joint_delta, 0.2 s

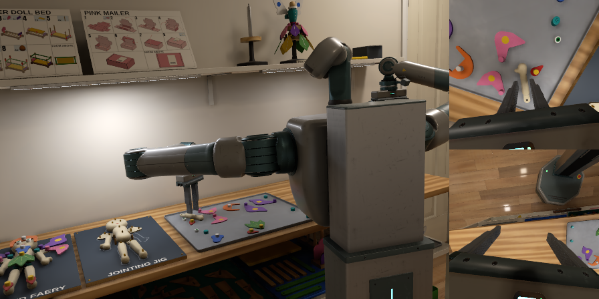R joints 127 72 -96 121 -64 109 -127, 419 -405 1111, 0 0 -100, 0 100 0, 128. L joints 82 57 -87 95 85 -86 83, 617 398 829, 1 0 -100, -70 72 0, 31. Torso joints 633. Base. Camera -920 519 1356, 97 -18 -18, -19 -98 -8

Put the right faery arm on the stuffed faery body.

L482496496494489518499500 B500500500
